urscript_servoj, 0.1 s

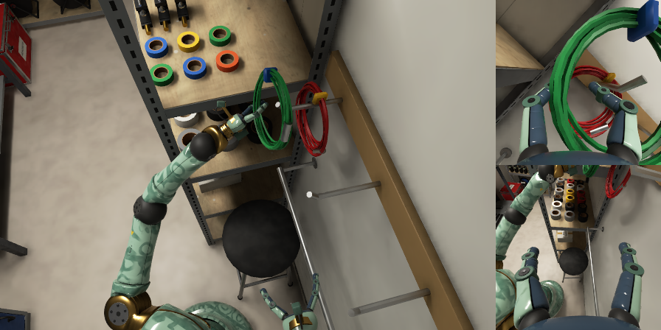R joints 145 39 -40 76 -77 112 -77, 266 -166 904, 68 57 -46, 70 -70 16, 83, tips 0 -50 96, 0 49 97. L joints 118 21 -59 54 -114 26 -31, 594 76 898, 84 -45 32, -53 -52 67, 19, tips 0 16 94, 0 -14 93. Torso joints 322. Camera 153 -152 1579, 38 23 -90, 51 -86 -1
servoj([2.5346, 0.6861, -0.6938, 1.3282, -1.3490, 1.9481, -1.3492]) # right
rq_move(0) # right
set_thumb([0.000, -0.050, 0.096]) # right
set_index([0.000, 0.049, 0.097]) # right
servoj([2.0650, 0.3641, -1.0282, 0.9405, -1.9941, 0.4541, -0.5405]) # left
rq_move(196) # left
set_thumb([0.000, 0.016, 0.094]) # left
set_index([0.000, -0.014, 0.093]) # left
set_torso([0.322])

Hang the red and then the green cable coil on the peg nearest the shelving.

servoj([2.5347, 0.6864, -0.6933, 1.3291, -1.3483, 1.9481, -1.3483]) # right
servoj([2.0568, 0.2206, -1.0299, 0.7477, -2.0017, 0.3581, -0.5538]) # left
rq_move(241) # left
set_thumb([0.000, -0.020, 0.063]) # left
set_index([0.000, 0.023, 0.066]) # left
